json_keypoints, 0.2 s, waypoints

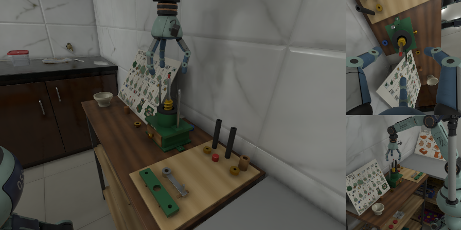R 508 12 269, 1 1 -100, -67 74 0, 101, tips 0 -59 147, 50 29 147, -51 29 147. Base. Camera 196 -485 394, 51 73 -45, 83 -55 4
{"arm": {"points": [506.9, 11.4, 389.2, 548.7, -32.6, 269.4, 468.1, 57.3, 269.1], "thumb": [0.0, -59.2, 146.9], "index": [50.0, 28.8, 146.8], "middle": [-50.5, 29.0, 146.9]}, "base": [0.0, 0.0, 0.000]}

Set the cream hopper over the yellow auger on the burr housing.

{"arm": {"points": [498.5, 42.5, 414.3, 536.5, -7.0, 293.9, 461.7, 94.4, 294.6], "thumb": [0.0, -61.0, 146.7], "index": [52.5, 30.1, 146.4], "middle": [-53.3, 30.3, 146.6]}}
